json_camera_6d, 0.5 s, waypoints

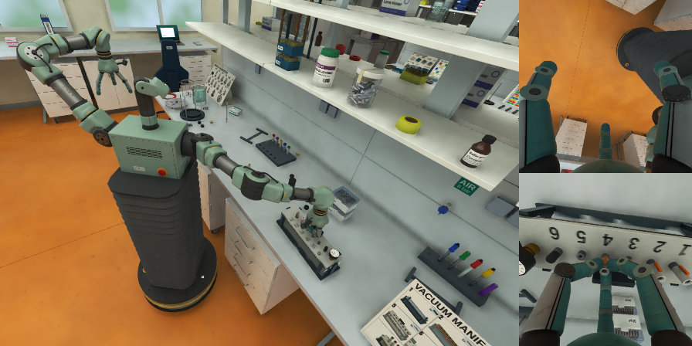R 253 272 1085, 0 75 66, -12 -66 74, 6, tips 0 -12 146, 8 6 144, -9 6 145. L -762 -444 1234, -10 76 64, 99 13 0, 142, tips 0 82 147, 71 -41 147, -71 -41 147. Base. Camera 1903, 11 -76 -64
{"right": {"position": [0.253, 0.272, 1.085], "rotation": [-0.993, 0.080, -0.090, -0.120, -0.657, 0.744], "gripper": 0.006, "thumb": [0.000, -0.012, 0.146], "index": [0.008, 0.006, 0.144], "middle": [-0.009, 0.006, 0.145]}, "left": {"position": [-0.762, -0.444, 1.234], "rotation": [0.084, -0.637, 0.767, 0.991, 0.133, 0.002], "gripper": 0.142, "thumb": [0.000, 0.082, 0.147], "index": [0.071, -0.041, 0.147], "middle": [-0.071, -0.041, 0.147]}, "base": [0.000, 0.000, 0.000]}

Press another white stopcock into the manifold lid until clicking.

{"right": {"position": [0.255, 0.269, 1.082], "rotation": [-0.993, 0.070, -0.094, -0.117, -0.661, 0.741], "gripper": 0.007, "thumb": [0.000, -0.014, 0.146], "index": [0.010, 0.006, 0.145], "middle": [-0.011, 0.007, 0.145]}, "left": {"position": [-0.755, -0.444, 1.231], "rotation": [0.084, -0.637, 0.766, 0.991, 0.134, 0.003], "gripper": 0.142, "thumb": [0.000, 0.082, 0.147], "index": [0.071, -0.041, 0.147], "middle": [-0.071, -0.041, 0.147]}, "base": [0.001, 0.000, 0.000]}
